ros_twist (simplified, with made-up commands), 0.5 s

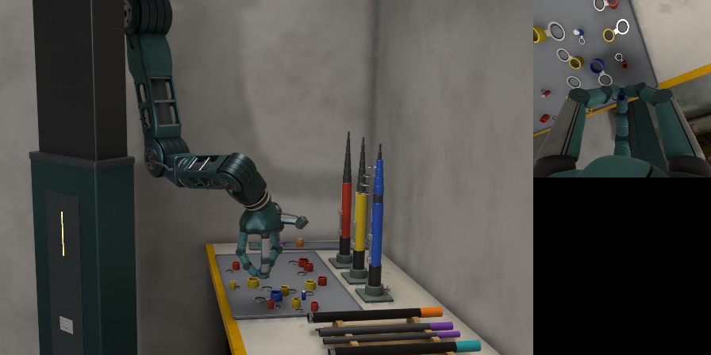R 81 -353 86, 1 1 -100, -99 17 -1, 9, tips 0 -13 151, 10 6 150, -11 6 151. Base. Camera -1062 -1232 548, 79 59 -17, 61 -80 1

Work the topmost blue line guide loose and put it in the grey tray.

twist: {linear: {x: -0.030, y: 0.025, z: -0.116}, angular: {x: -0.01, y: 0.00, z: -0.03}}
gripper: {position: 0.000}
thumb: {thumb_x: 0.000, thumb_y: 0.001, thumb_z: 0.001}
index: {index_x: -0.001, index_y: 0.000, index_z: 0.000}
middle: {middle_x: 0.001, middle_y: 0.002, middle_z: -0.001}
cmd_vel: {linear: {x: 0.000, y: 0.000}, angular: {z: 0.000}}
